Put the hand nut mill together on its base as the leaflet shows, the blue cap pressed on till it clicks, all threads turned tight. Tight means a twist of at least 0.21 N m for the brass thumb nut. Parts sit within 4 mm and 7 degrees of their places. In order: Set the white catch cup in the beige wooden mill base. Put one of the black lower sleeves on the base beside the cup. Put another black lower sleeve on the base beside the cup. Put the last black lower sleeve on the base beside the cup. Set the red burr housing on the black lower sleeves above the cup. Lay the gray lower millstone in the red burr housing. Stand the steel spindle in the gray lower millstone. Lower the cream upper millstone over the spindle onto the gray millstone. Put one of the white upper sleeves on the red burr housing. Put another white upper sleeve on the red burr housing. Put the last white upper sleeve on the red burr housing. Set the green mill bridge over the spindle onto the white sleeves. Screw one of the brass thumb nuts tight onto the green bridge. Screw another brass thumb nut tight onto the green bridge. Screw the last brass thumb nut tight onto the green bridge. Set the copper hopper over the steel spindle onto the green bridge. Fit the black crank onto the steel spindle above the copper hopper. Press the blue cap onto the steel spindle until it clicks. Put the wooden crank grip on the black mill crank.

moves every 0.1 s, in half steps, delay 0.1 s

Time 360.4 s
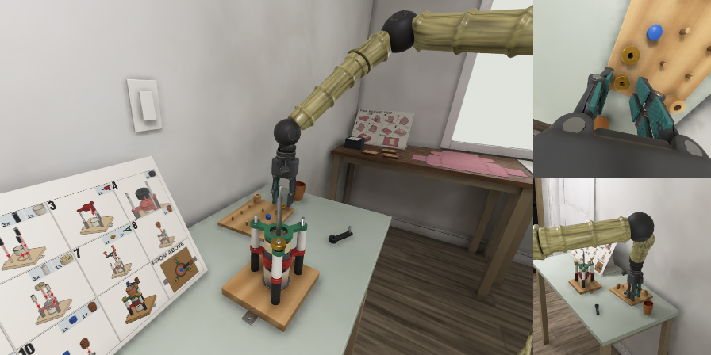C520 R519589446501600500407500536039e605452475

R500522498e494516499
R502512500
R500502498
hold
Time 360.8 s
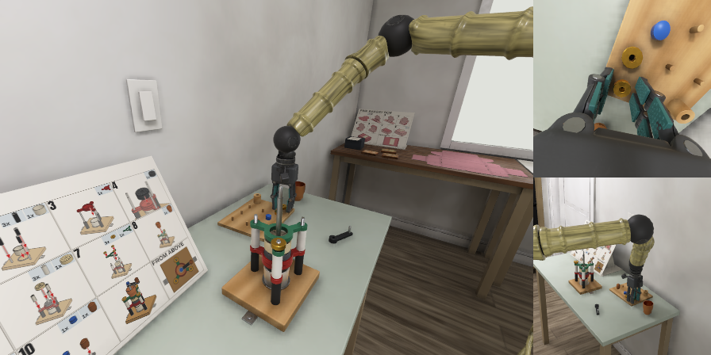C520 R519594447500600500407500536039e603455474

R500498498500500500476
hold
hold
hold
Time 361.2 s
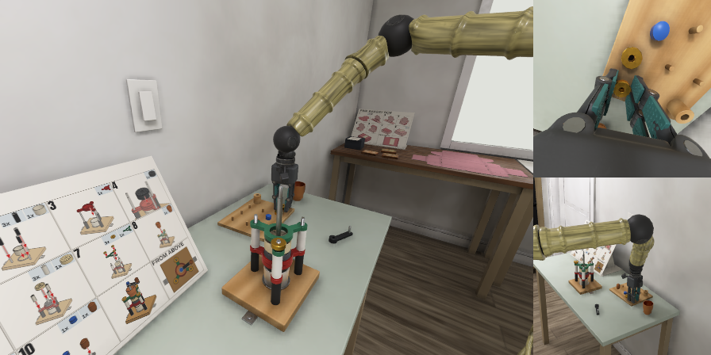C520 R518593446500600500407500536023e603455474

hold
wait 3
R501480494
R501460488500498500500
R503446470500490500500
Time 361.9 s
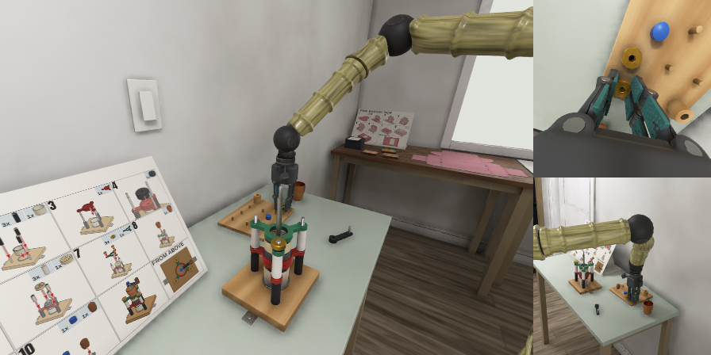C520 R519592446500600500407500536023e604455474

R504444447500480500500
R502442423500464500500e497472492
R502442405500448500500e491472487
R505444397500436500500e482470480
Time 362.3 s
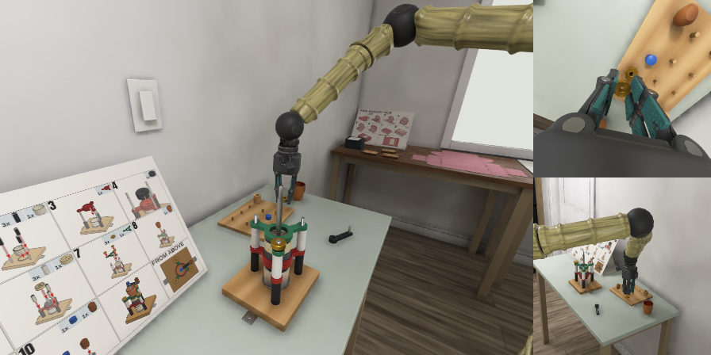C520 R519580435500600500402500520023e605448474

R505446395500428500500e477472476
R505450397500424498500e473474473
R503452399500424498500e473476473
R504454403500424500500e473480473
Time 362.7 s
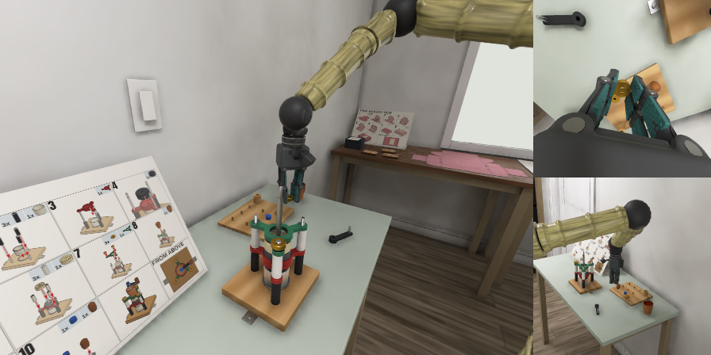C520 R520569413500600501405500468023e601441469

R504454401500424500500e471478469
R505452397500424500500e466476463
R505450393498426500500e466474459
R505452397498438498500e465476457
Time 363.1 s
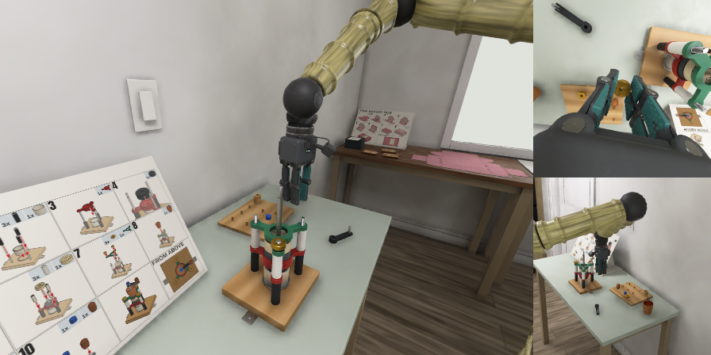C520 R521558391500600501439501421023e594436461

R506458405500450498500e465480457
R504470423500466500500e470484461
R502486441500480500500e475490469
R500504464498490500500
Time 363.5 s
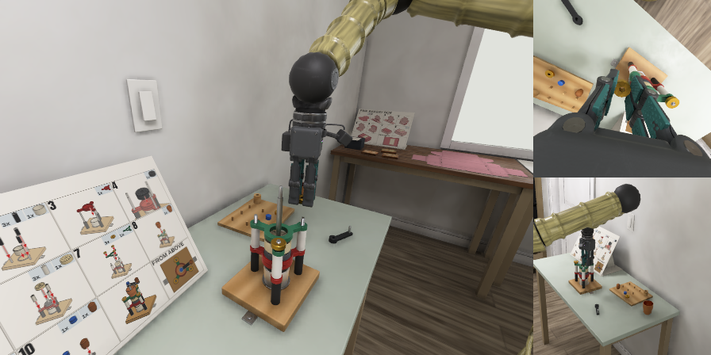C520 R523550371500600501474501403023e586431452

R500516484
R502514496
R502504498500500500500
hold
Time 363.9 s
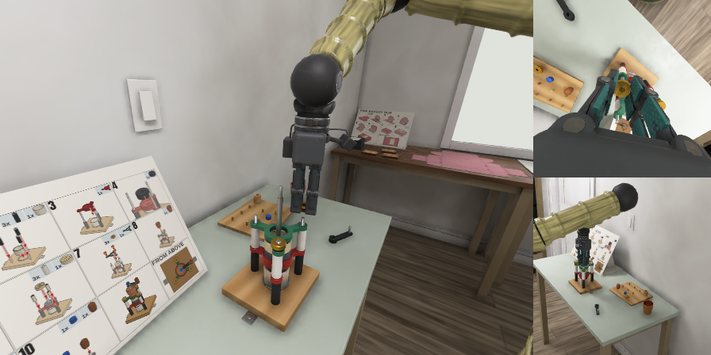C520 R523552366500600500478500402023e583431449

R500498498
R500500500
R500504500
R502508498
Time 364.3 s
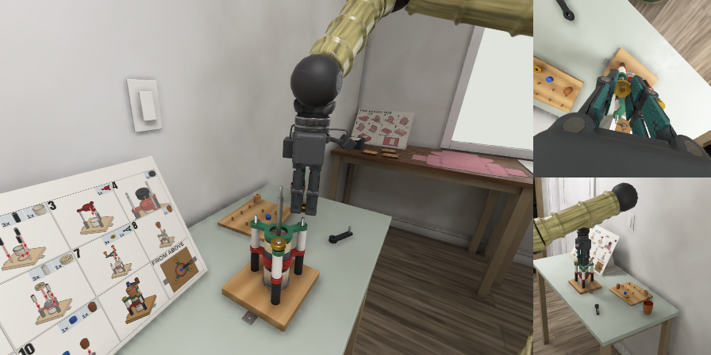C520 R523551366500600500479500402023e583431448

R502510498
R502510498
R500508498
R500508500
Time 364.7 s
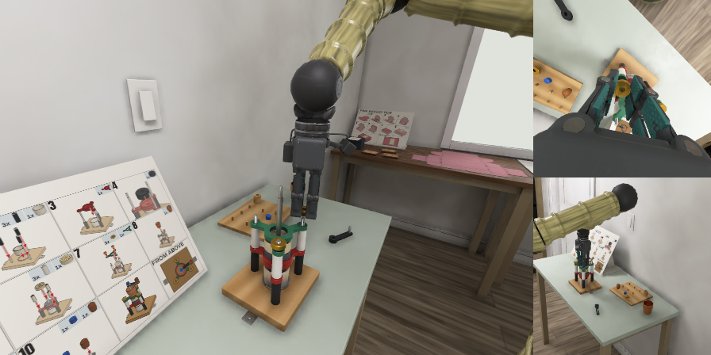C520 R523554365500600500479500402023e582432448

R500510500
R500510500
R500510500
R500510498
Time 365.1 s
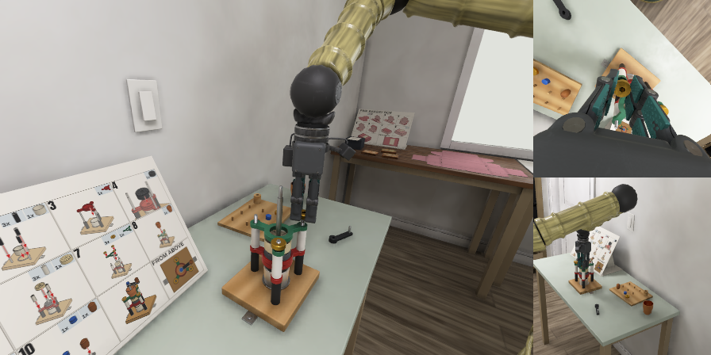C520 R523556366500600500479500402023e582433447

R500510498
R502510500
hold
hold
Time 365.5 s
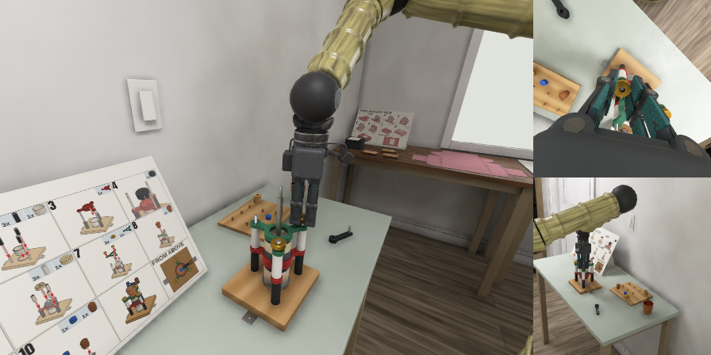C520 R523558366500600500479500402023e581434447

R502500498500532500507e498504498
R502500498500564500500
R502500498500584500500e497490492
R502500498500594500500
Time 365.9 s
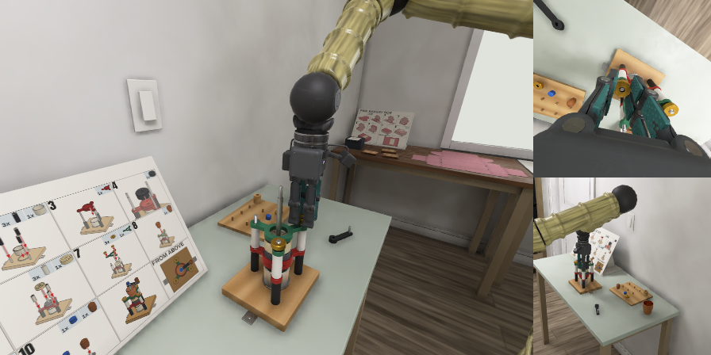C520 R523558366500600500456500410023e581433447

R502500498500598500500e497486488
R502500498500600500500
R502500498500602500500e497484486
R502500498500604498500
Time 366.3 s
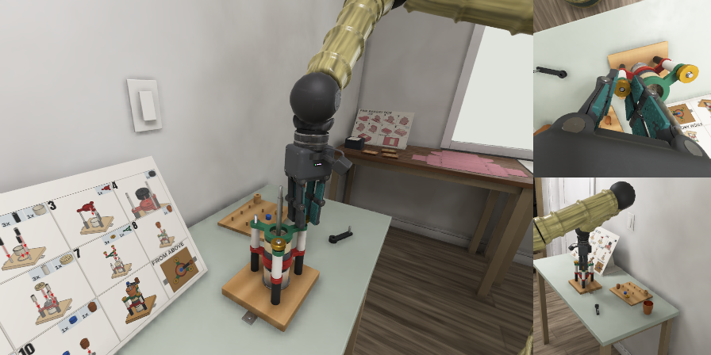C520 R523558366500600501407500462023e580430444

R502500498500606500500e496480484
R502500496500606500500
R502500496500604500500e494478479
R502500496500604500500
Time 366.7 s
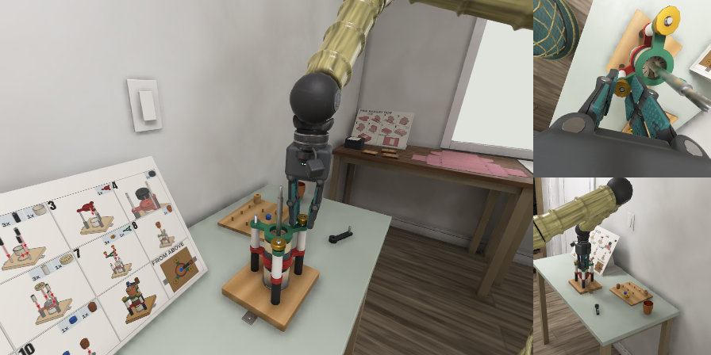C520 R523558366500600500408500540023e579425440

R502500496498604500500e495476476
R502500496500604500500
R502500496500604498500e495474470
R502500496498606498500
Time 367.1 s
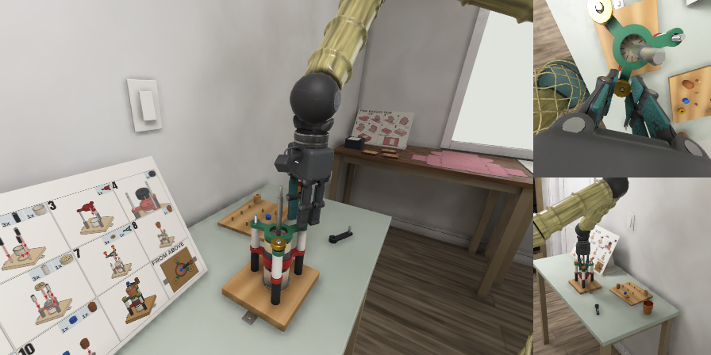C520 R523558366500600501464499593023e578419434

R502500496500606500500e494470464
R502500496500604500500
R502500496500592500500e494470460
R501500494500576500512
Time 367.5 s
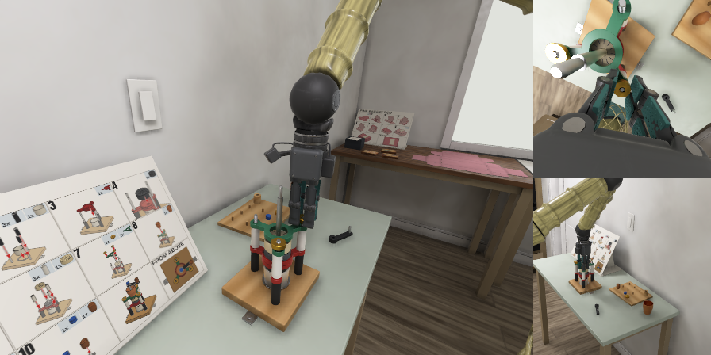C520 R523558366500600500542500591023e577413427

R502500496500524500500
R502500496500462500500e502516520
R500500500500422500500
R500500502500402500500e505536546
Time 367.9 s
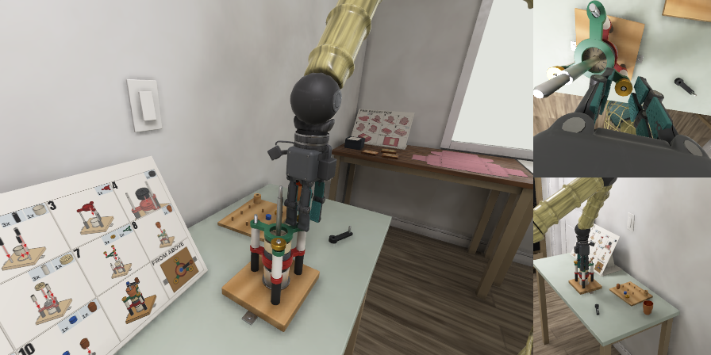C520 R523558365500600501558500582035e577411424

R500498500500394500500
R500500498500394500500e506536540
R500500498500394500500
R500500500500394500500e505532532
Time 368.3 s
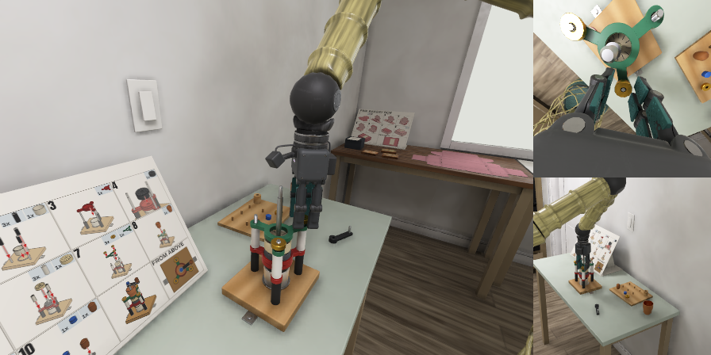C520 R523558365500600500484500599035e578418433

R500498502500396500500
R500500500500398500500e505528526
R500500498500398500500
R500500500500398500500e504524522
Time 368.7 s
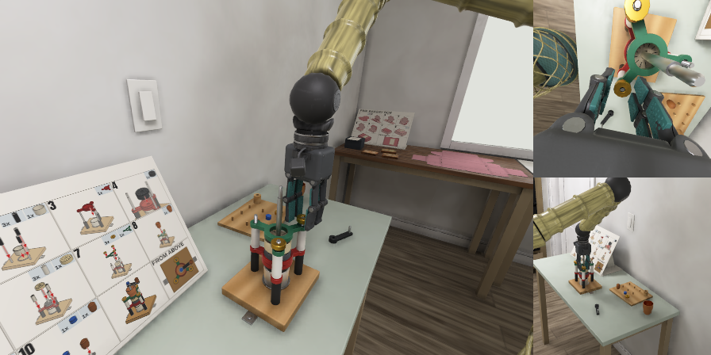C520 R523558365500600500418500557035e579425439

R500500498500398500500
R502500500500400500500e504522518
R502498500500400500500
R502500500500398500500e503520514
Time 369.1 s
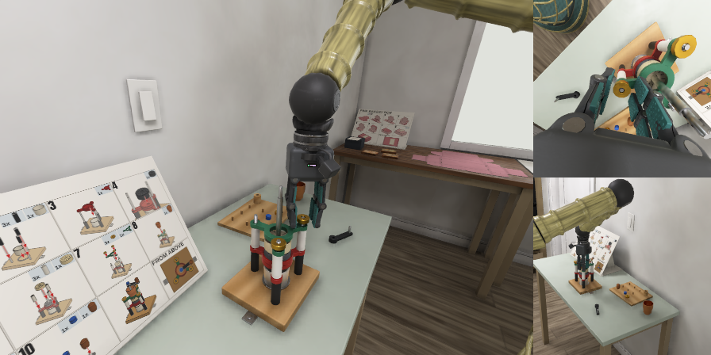C520 R523558365500600500401500484035e580429443

R500500498500398500500
R500500500500398500500e503518514
R500498500500398500500
R500500500500400500500e503518512
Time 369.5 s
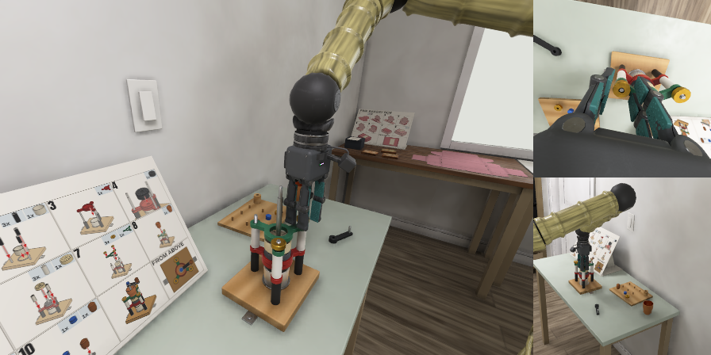C520 R523558365500600501441501419035e580433446

R500500498500400500500
R500500498500398500500e503516512
R500498500500404500500
R502504502500428500500
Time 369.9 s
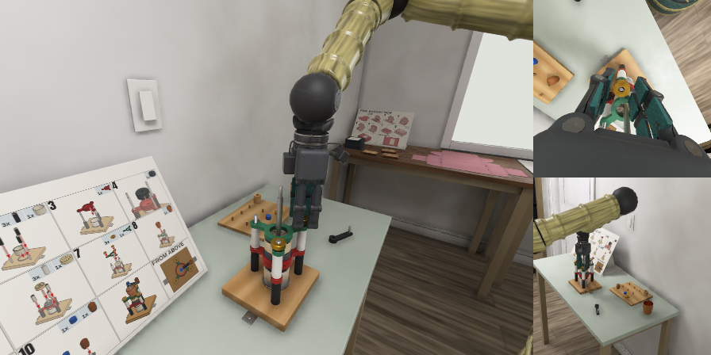C520 R523558365500600501514501401035e581436448

R500506498500462500485
R500504498500512500500e500510504
R500502498500556500500
R502500498500586500500
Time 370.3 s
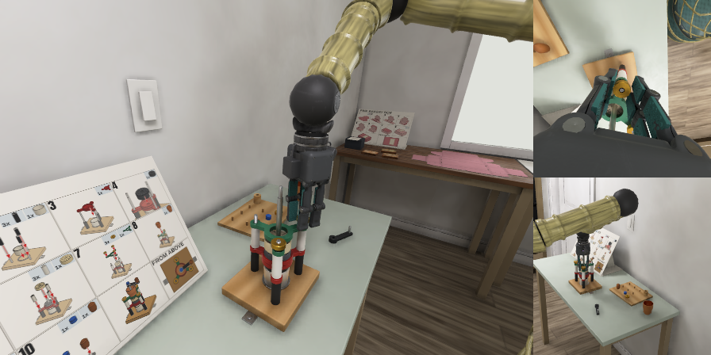C520 R523559366500600501541501409025e581438449

R502500498500600500500e497486490
R502500498500604500495
R502500498500604500500e499486494
R502500498500604500500
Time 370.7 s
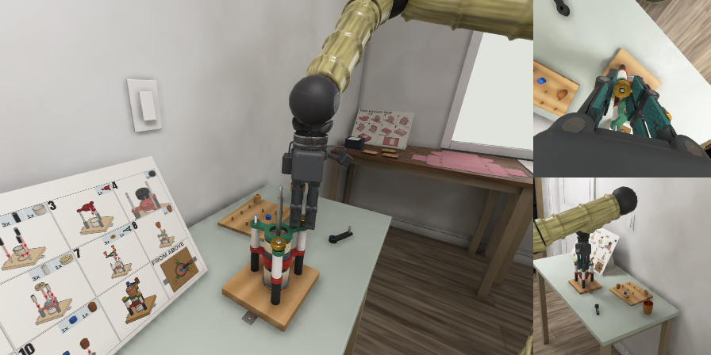C520 R523559366500600501472501404025e580435447

R502500498500604500500e497486490
R502500498500604500500
R502500498500604500500e497484488
R502500496500604500500
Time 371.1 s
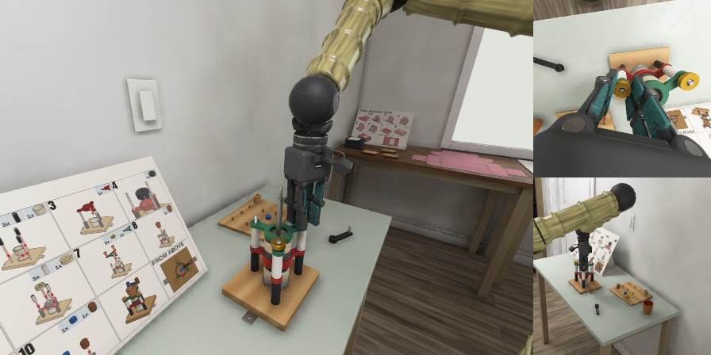C520 R523559366500600500412500452025e580432445

R502500496500604500500e497482486
R502500496500604500500
R502500496500604500500e496480482
R502500496500604500500
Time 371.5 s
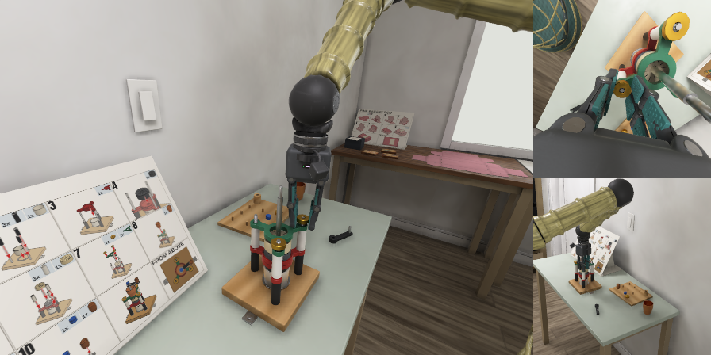C520 R523559366500600500404500529025e579427441

R502500496500602500500e496478478
R502500496500602500500e496478478
R502500496500604500500e493476473
R502500496500604500500e493472471
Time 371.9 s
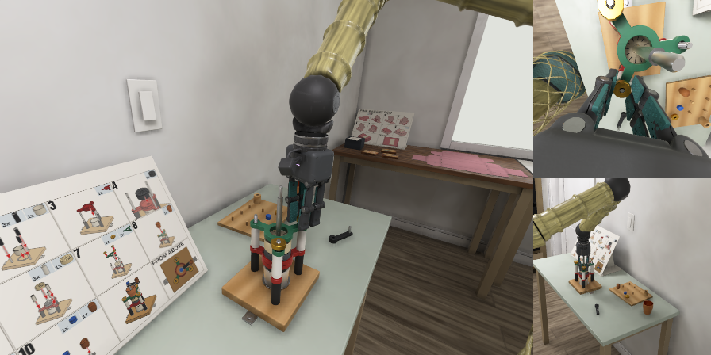C520 R523559366500600500453500588025e578423437

R502500496500604500500
R502500496500604500500e494470462
R502500496500600500500
R502500496500588500500e492476463
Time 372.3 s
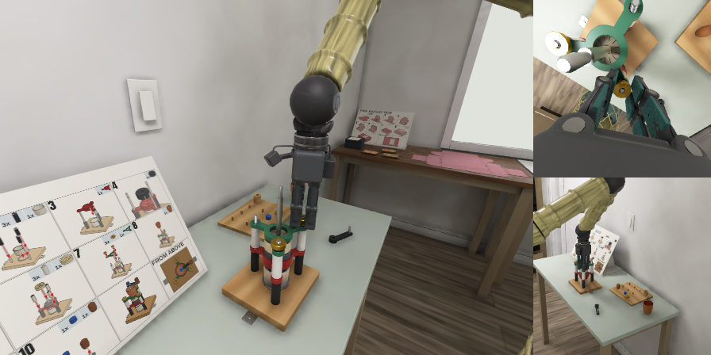C520 R523559366500600500530500595025e577416430

R502500496500572498500
R502500496500540498500
R502500496500512500500
hold
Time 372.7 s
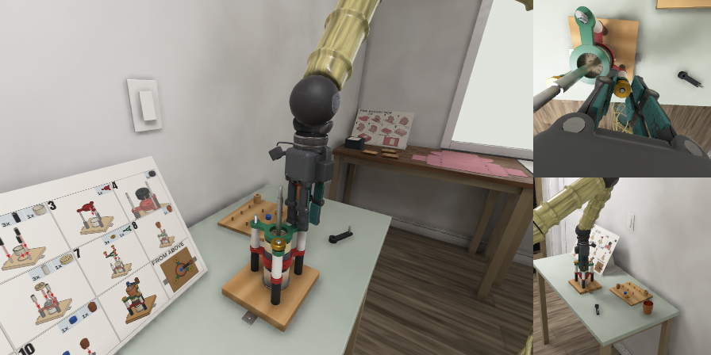C520 R523559366500600500573500568025e576411424

hold
R500500498500500500500
hold
hold
hold
R500500500500500500500
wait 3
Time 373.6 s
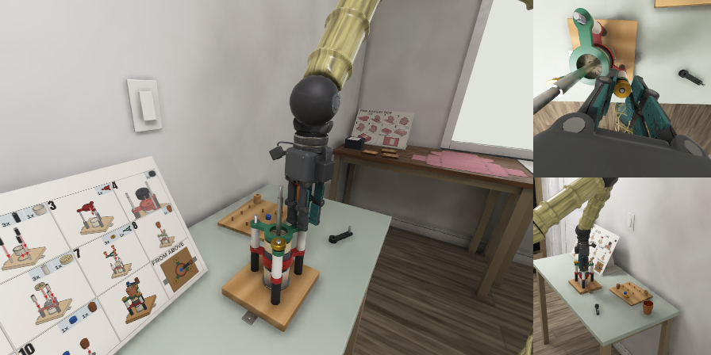C520 R523559366500600500574500567025e576411423

R500500498500468500510
R502500496500434500500e503524530
R502500496500414500500
R500500500500402500500e506534540
